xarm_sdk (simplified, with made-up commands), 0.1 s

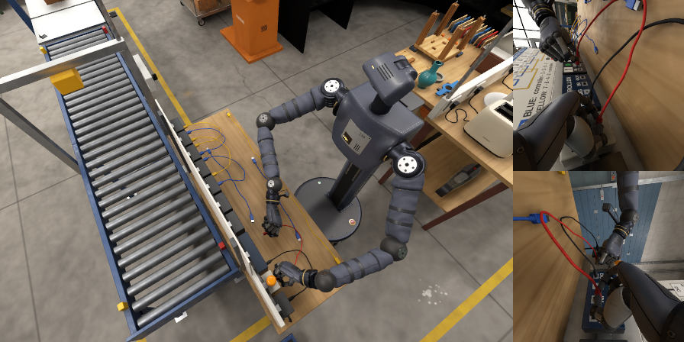R 626 93 101, 75 19 -64, -2 96 27, 2, tips 18 34 106, 19 58 109, 6 45 62, -10 43 56, -22 42 51. L 688 273 82, 73 -2 -68, 2 100 0, 2, tips 19 -35 106, 19 -58 108, 7 -45 63, -10 -43 56, -22 -41 51. Base. Camera 808 351 1227, -24 -43 -87, -85 52 -2
right.set_servo_cartesian([625.6, 92.9, 100.9, 157.0, 46.4, 164.2])
right.set_gripper_position(19)
right.move_thumb(17.7, 34.4, 106.1)
right.move_index(18.8, 57.8, 108.6)
right.move_middle(6.5, 45.2, 62.4)
right.move_ring(-10.1, 42.7, 55.7)
right.move_little(-21.9, 41.6, 50.9)
left.set_servo_cartesian([688.1, 272.9, 81.9, 179.8, 46.9, 178.5])
left.set_gripper_position(14)
left.move_thumb(18.9, -35.0, 106.3)
left.move_index(18.6, -58.3, 107.7)
left.move_middle(6.7, -44.8, 62.5)
left.move_ring(-9.7, -43.3, 55.9)
left.move_little(-21.9, -41.4, 50.8)
base.move(0.0, 0.0, 0.0)

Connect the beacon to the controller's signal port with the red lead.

right.set_servo_cartesian([628.2, 93.0, 99.1, 157.1, 46.2, 164.3])
right.set_gripper_position(0)
right.move_thumb(18.0, 38.6, 104.2)
right.move_index(19.5, 52.9, 106.3)
right.move_middle(6.5, 45.0, 62.5)
right.move_ring(-10.6, 42.3, 56.0)
right.move_little(-21.5, 41.6, 51.0)
left.set_servo_cartesian([701.3, 274.5, 81.8, 179.9, 47.2, 178.9])
left.set_gripper_position(0)
left.move_thumb(20.2, -59.8, 89.4)
left.move_index(23.8, -35.3, 91.0)
left.move_middle(6.7, -44.8, 62.9)
left.move_ring(-9.8, -43.5, 55.7)
left.move_little(-21.4, -41.4, 51.2)
base.move(0.1, 0.0, 0.0)
